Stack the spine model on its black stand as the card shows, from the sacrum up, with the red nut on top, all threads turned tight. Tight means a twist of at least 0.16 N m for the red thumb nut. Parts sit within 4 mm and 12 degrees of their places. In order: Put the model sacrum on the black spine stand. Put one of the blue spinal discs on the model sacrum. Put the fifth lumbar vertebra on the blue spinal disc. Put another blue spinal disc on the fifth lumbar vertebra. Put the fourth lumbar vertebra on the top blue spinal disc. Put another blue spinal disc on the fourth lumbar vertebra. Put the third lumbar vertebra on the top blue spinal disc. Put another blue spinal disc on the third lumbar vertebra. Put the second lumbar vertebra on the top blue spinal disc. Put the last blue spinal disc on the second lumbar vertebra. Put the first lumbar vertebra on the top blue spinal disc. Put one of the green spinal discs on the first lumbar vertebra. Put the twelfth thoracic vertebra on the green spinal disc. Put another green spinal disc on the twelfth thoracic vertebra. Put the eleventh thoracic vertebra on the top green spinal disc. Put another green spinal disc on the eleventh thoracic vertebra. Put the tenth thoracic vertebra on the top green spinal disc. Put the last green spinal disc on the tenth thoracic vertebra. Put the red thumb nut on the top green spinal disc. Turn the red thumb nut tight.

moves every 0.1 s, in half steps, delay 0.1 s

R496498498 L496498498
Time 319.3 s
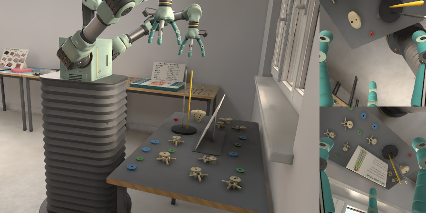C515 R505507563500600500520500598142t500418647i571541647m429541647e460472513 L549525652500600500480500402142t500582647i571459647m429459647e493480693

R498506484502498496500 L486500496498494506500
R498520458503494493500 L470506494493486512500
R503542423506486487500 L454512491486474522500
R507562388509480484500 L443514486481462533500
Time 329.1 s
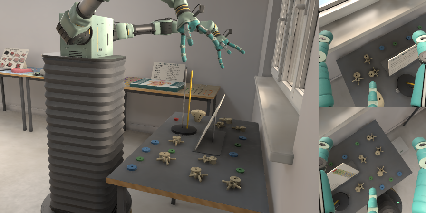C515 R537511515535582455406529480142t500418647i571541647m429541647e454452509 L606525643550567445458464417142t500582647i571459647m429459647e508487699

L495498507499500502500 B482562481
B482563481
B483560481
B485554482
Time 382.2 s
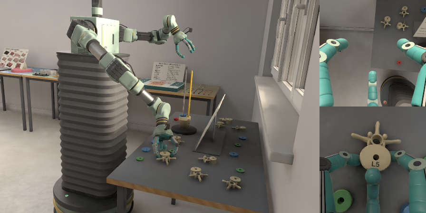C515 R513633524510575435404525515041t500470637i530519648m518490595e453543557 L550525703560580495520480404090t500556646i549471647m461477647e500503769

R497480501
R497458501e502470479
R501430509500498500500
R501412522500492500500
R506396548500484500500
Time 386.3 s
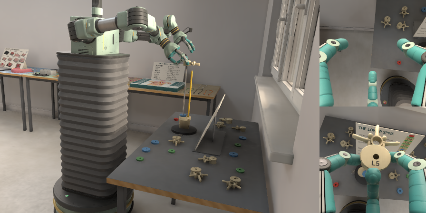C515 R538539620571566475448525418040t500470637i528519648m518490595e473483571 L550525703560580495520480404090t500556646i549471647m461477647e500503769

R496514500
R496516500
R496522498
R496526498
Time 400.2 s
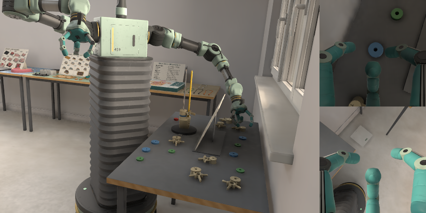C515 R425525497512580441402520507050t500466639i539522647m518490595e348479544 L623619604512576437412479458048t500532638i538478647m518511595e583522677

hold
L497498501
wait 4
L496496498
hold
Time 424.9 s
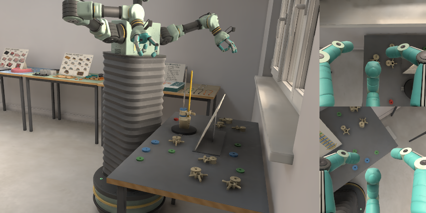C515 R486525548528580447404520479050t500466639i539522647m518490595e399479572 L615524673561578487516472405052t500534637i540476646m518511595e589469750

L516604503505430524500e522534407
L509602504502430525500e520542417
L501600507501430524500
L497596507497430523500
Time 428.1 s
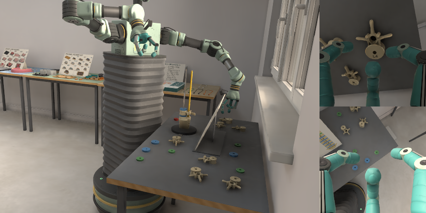C515 R486525549528580447404520479050t500466639i539522647m518490595e399479572 L621617670486598488522515596052t500534637i540476646m518511595e596517724

L516532487
L524550480
L524556475
L517550481
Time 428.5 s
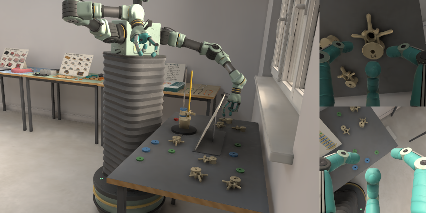C515 R486525549528580447404520479050t500466639i539522647m518490595e399479572 L624623668486598488522515596052t500535638i540476646m518511595e594522720

L509538489
L502524496
L497516501
L497508503
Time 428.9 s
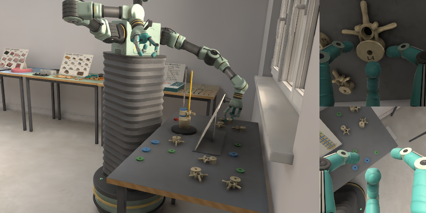C515 R486525548528580447404520479050t500466639i539522647m518490595e399479572 L626630666486598488522515596052t500535638i540476646m518511595e591531712

hold
hold
hold
hold
Lt500492499i490506501
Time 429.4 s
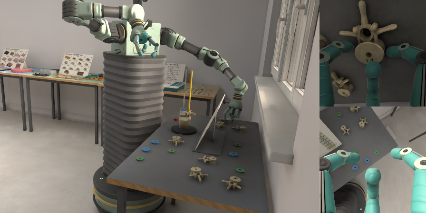C515 R486525548528580447404520479050t500466639i539522647m518490595e399479572 L626631666486598488522515596052t500535638i540476646m518511595e590532711

hold
Lt500493499i490506500
Lt500497500i492505500
Lt500496498i489507499
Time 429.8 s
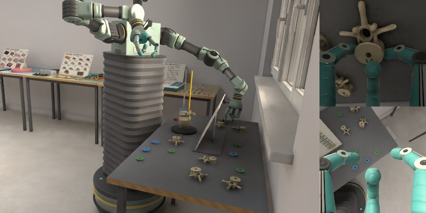C515 R486525549528580447404520479050t500466639i539522647m518490595e399479572 L626631666486598488522515596042t500528637i532481647m518511595e590532711

Lt500496497
Li491507498
hold
Lt500494497
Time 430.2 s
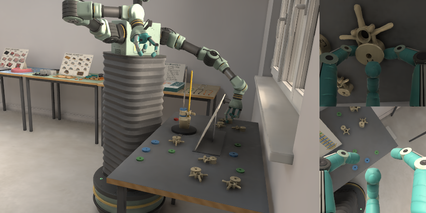C515 R486525548528580447404520479050t500466639i539522647m518490595e399479572 L626631666486598488522515596040t500529637i528480648m518511595e590532711

Lt500493497
hold
hold
L497476503
L496454500500502500500
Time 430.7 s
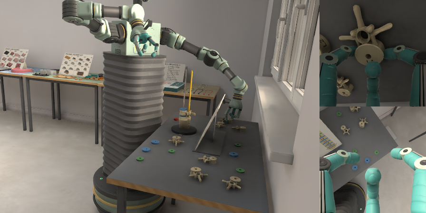C515 R486525548528580447404520479050t500466639i539522647m518490595e399479572 L626631666486598488522515596039t500528637i527480648m518511595e590532711

L491434492500516500500
L483426484500532500500
L471424472500552500500
L463420465500566500500
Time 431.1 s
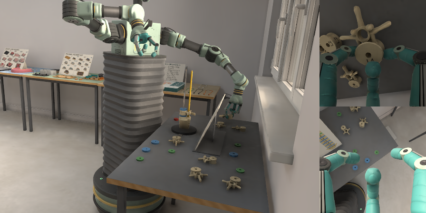C515 R486525549528580447404520479050t500466639i539522647m518490595e399479572 L625621664485598489532515593039t500528636i527480648m518511595e593526714

L452418460499576502500e506452476
L446416459499578502500
L440412461499578502500
L437410464500578500500
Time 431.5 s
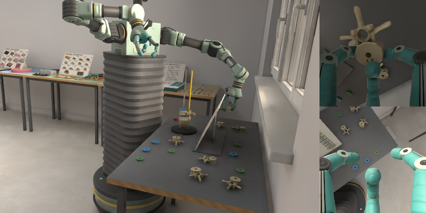C515 R486525548528580447404520479050t500466639i539522647m518490595e399479572 L617608658481598496568516572039t500528636i527480648m518511595e595517713

L434404465500578500500
L429402467502578501500
L426398470502578501500e498442473
L421396471502578501500e497438472
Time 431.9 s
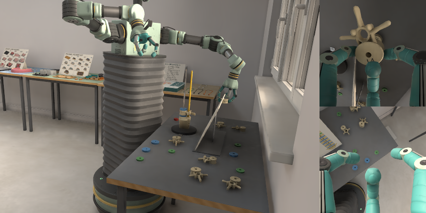C515 R486525549528580447404520479050t500466639i539522647m518490595e399479572 L606592652482598504592516535039t500527636i527480648m518511595e595508711

L418392474502576501500e493432471
L411388473502576501500
L406386475502576501500
L404384476502578501500
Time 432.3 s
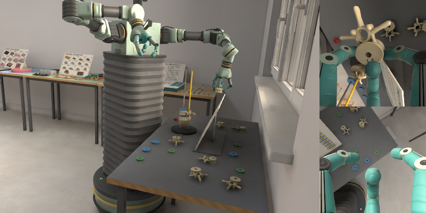C515 R486525548528580447404520479050t500466639i539522647m518490595e399479572 L593575647486598512598515491039t500527636i527480648m518511595e595497708

L401382477502578501500
L398380478502578501500
L393380480502578501500
L391382480502578501500
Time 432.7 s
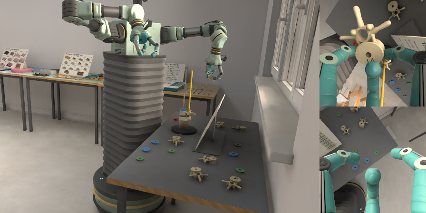C515 R486525548528580447404520479050t500466639i539522647m518490595e399479572 L576555643493598518585515449039t500527636i527480648m518511595e592485702

L387388480502578501500
L388396478502576501500
L387408474502576501500
L391422471502576501500
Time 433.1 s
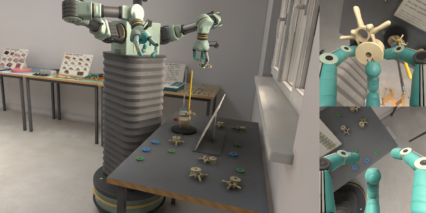C515 R486525548528580447404520479050t500466639i539522647m518490595e399479572 L558537639502598519554515417039t500527636i527480648m518511595e585472693

L397448462502576501500
L407474458500572500500
L427502458500560500500
L447518462499546502500
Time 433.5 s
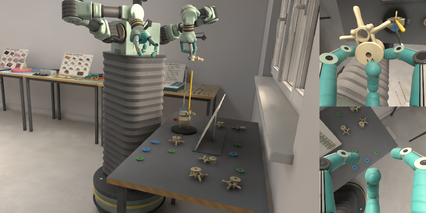C515 R486525548529580447404520479050t500466639i539522647m518490595e399479572 L541529632511598517514516402039t500527636i527480648m518511595e576466681

L467522471499530502500
L480520481499518502500
L491510492
L496504498500504500500
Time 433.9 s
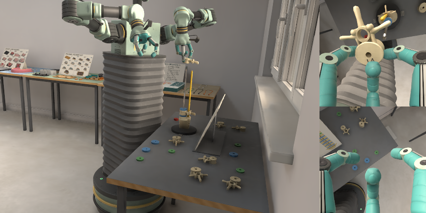C515 R486525548528580447404520479050t500466639i539522647m518490595e399479572 L535533627513598515496516401039t500527636i527480648m518511595e572470673

hold
hold
hold
hold
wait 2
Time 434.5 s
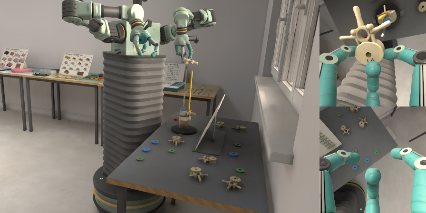C515 R486525548529580447404520479050t500466639i539522647m518490595e399479572 L535533626513598516495516401039t500527636i527480648m518511595e571471672

L502498505
hold
L502498505
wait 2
L502498490496502494500
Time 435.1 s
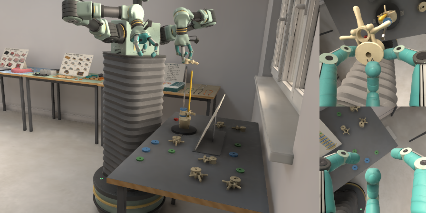C515 R486525548529580447404520479050t500466639i539522647m518490595e399479572 L535533626513598515495516401039t500527636i527480648m518511595e571471672

L504500476493504491500
L504502471489506489500
L503504477491506490500
L501504487
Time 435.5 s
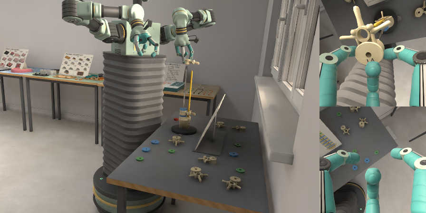C515 R486525548529580447404520479050t500466639i539522647m518490595e399479572 L536534622518598512493513401039t500527636i527480648m518511595e570472671

L502506496495502496500
L502510501
L501512503
L501512503
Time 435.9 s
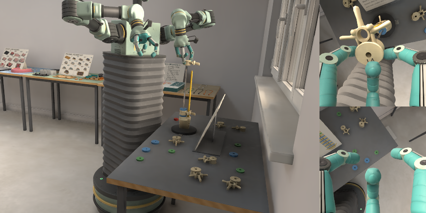C515 R486525548528580447404520479050t500466639i539522647m518490595e399479572 L536535621520598509492511401039t500527636i527480648m518511595e570473670

L499512502
L498514504
L498516504
L500522504
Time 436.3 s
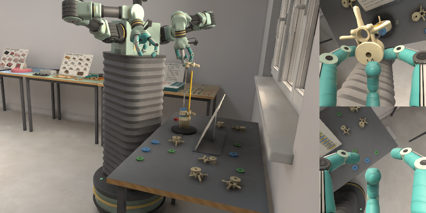C515 R486525548529580447404520479050t500466639i539522647m518490595e399479572 L536538621520598509492511401039t500527636i527480648m518511595e570475669

L501526503
L500530504
L500532504499500497500
L498536504495500491500
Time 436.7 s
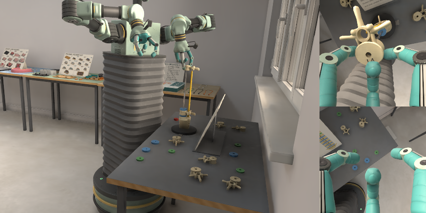C515 R486525548528580447404520479050t500466639i539522647m518490595e399479572 L536543621520598509493511401039t500527636i527480648m518511595e571478668

L498540504487500484500
L498544506481500474500
L498544506475500467500
L498542506473500462500
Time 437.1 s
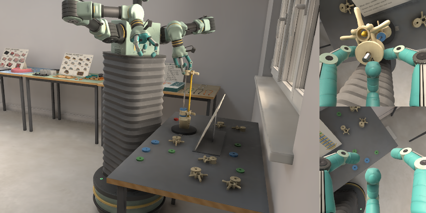C515 R486525548528580447404520479050t500466639i539522647m518490595e399479572 L536550621530595502493505400039t500527636i527480648m518511595e570482667

L498540504473500462500
L498538504472500464500
L500536504473500467500
L500536504475500467500
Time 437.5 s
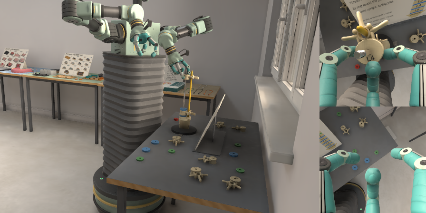C515 R486525548529580447404520479050t500466639i539522647m518490595e399479572 L537557620550586488493490401039t500527636i527480648m518511595e565482662

L502540505478500469500
L503566503483500478500
L503596503t500499502
L503622503t500498501
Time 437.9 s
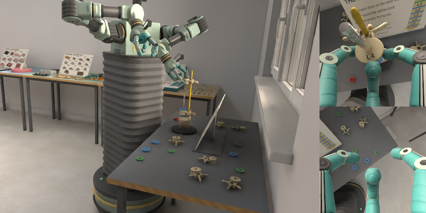C515 R486525548529580447404520479050t500466639i539522647m518490595e399479572 L537565620563575478490480403039t500527636i527480648m518511595e557483655

Re503502499 L503632503t500496499e497626488
L501626503500500500500t500494497e499626497
L501614503e498616504
L500588504
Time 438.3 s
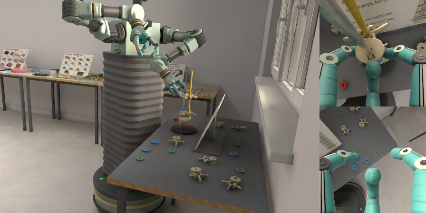C515 R486525548528580447404520479050t500466639i539522647m518490595e400479572 L537587620563574478490479403039t500528638i526480648m518511595e555502652

L500564504
L500540504
L500524504
L501512503
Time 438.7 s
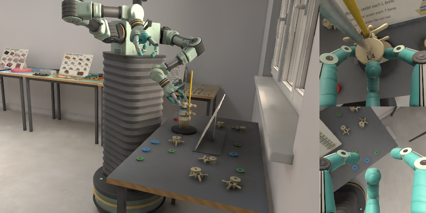C515 R486525548529580447404520479050t500466639i539522647m518490595e399479572 L537598620563574478490479403039t500528637i526480648m518511595e554514653

hold
hold
hold
Lt500508502i511494500
Lt500514503i511498500
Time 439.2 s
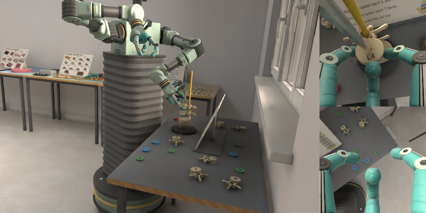C515 R486525548529580447404520479050t500466639i539522647m518490595e399479572 L537599620563574478490479403039t500528637i527480648m518511595e554516653

Lt500514502i511501499
Lt500506501i510499499
Lt500497500i504499499
Lt500494500i501498500
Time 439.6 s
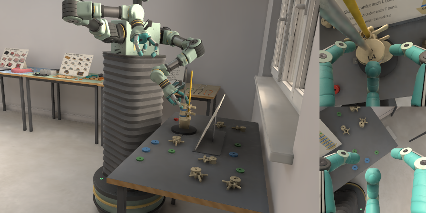C515 R486525548528580447404520479050t500466639i539522647m518490595e399479572 L537599620563574478490479403055t500541640i539478647m518511595e555516653

hold
Lt500497499i499500500
Lt500498499
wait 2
R501516503500502500500 L483494514
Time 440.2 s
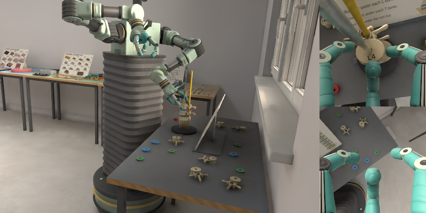C515 R486525548528580447404520479050t500466639i539522647m518490595e399479572 L537599620563574478490479403051t500534639i539477647m518511595e554516653

R501538503500506500500 L463490525
R504566502500510500500 L439482546e467498480
R504584502499514502500 L435474559500500500500e467494480
R506610501499518502500 L477456579502502505500e514474504
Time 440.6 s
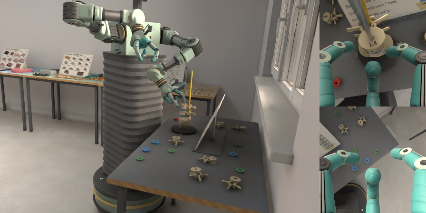C515 R486532548527580447404520483050t500466639i539522647m518490595e400481571 L531597624563574478490479403051t500534639i539477647m518511595e551515651

R509630499499520502500 L533440590503502508500e562452533
R511644500497522501500 L590428589507502509500e619436573
R511648500497520501500 L618424579507500509500e642436604
R510650502497520501500 L633422566505500509500e648440631
